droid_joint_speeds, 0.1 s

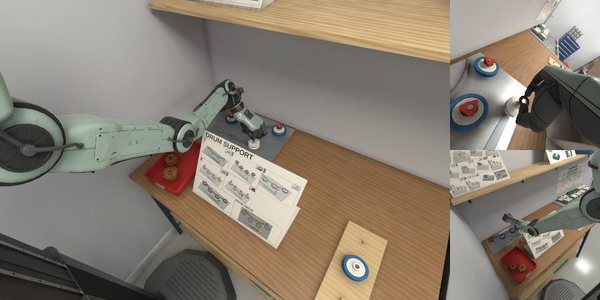R joints -12 41 45 -36 -93 98, 724 11 91, -1 0 -100, 6 -100 0, 11, tips 22 35 129, 23 76 131, 8 53 78, -13 51 69. Torso joints 786. Base. Camera 123 -403 855, 45 47 -76, 62 -77 -10

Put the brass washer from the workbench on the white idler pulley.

[0.02, 0.02, -0.19, 0.03, 0.14, 0.18, 1.00, 0.000, 0.000, 0.000, 0.000, 0.000, 0.000, 0.000, 0.000, 0.000, 0.000, 0.000, 0.000, 0.000, 0.000, 0.000, 0.00]
